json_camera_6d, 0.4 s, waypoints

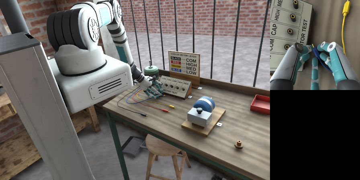R 157 21 1244, 76 60 27, -65 64 42, 28, tips 0 -21 147, 23 -8 147, 13 18 147, -14 19 147, -23 -8 147. Base. Camera 663, -15 -87 -48
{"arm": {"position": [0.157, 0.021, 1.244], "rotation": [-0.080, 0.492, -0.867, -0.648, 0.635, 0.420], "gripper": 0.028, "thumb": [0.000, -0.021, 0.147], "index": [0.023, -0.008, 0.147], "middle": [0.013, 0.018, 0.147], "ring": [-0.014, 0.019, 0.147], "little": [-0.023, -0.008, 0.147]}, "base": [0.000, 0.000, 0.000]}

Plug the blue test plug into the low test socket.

{"arm": {"position": [0.153, 0.029, 1.248], "rotation": [-0.085, 0.494, -0.865, -0.640, 0.638, 0.428], "gripper": 0.015, "thumb": [0.000, -0.013, 0.147], "index": [0.013, -0.004, 0.147], "middle": [0.009, 0.012, 0.146], "ring": [-0.009, 0.013, 0.146], "little": [-0.013, -0.004, 0.146]}, "base": [0.000, 0.000, 0.000]}
